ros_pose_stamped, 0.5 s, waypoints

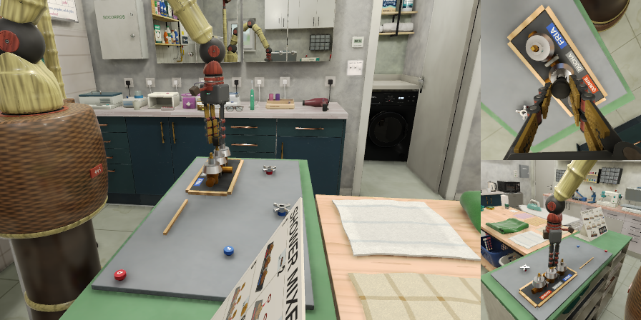R 546 181 1031, 1 0 -100, -83 56 -1, 31. Base. Camera 777 -817 1307, -14 93 -33, 99 14 -2
pose: {position: {x: 0.5461, y: 0.1810, z: 1.0310}, orientation: {x: -0.470, y: 0.882, z: -0.004, w: 0.004}}
gripper: {position: 0.0307}
base: {forward: 0.0000, left: 0.0000, turn_left: 0.000}

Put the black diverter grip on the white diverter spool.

pose: {position: {x: 0.5439, y: 0.1804, z: 1.0194}, orientation: {x: -0.500, y: 0.866, z: -0.004, w: 0.004}}
gripper: {position: 0.0438}
